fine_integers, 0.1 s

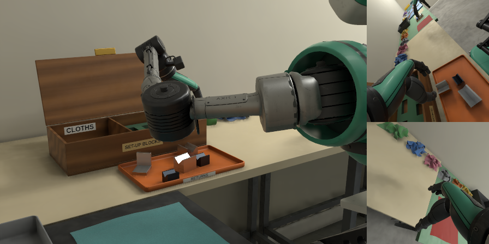R 435 -347 135, 0 0 -100, 100 0 0, 96, tips 15 -12 123, 21 106 124, 4 106 125, -13 107 122, -28 104 102. L 534 239 133, 1 -1 -100, -11 99 -1, 54, tips 15 -12 124, 24 -81 125, 6 -81 126, -10 -40 66, -21 -39 60. Base. Camera -450 814 434, 84 -48 -27, -50 -87 -1
43482,-34725,13486,-22207,-22216,-3,9600,1493,-1203,12306,2111,10564,12424,394,10632,12533,-1255,10667,12163,-2815,10435,10223,53399,23931,13286,-1740,31282,-194,5385,1511,-1230,12398,2362,-8124,12539,648,-8107,12551,-995,-4030,6634,-2118,-3865,5963,0,0,0

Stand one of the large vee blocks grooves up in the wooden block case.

43503,-34731,13454,-22208,-22217,-1,9600,1492,-1200,12307,2112,10562,12425,393,10631,12533,-1256,10666,12164,-2816,10434,10224,53194,23941,10250,-1224,31313,-204,5393,1517,-1228,12399,2361,-8144,12540,674,-8158,12543,-999,-4029,6632,-2114,-3901,5923,2,-2,-4
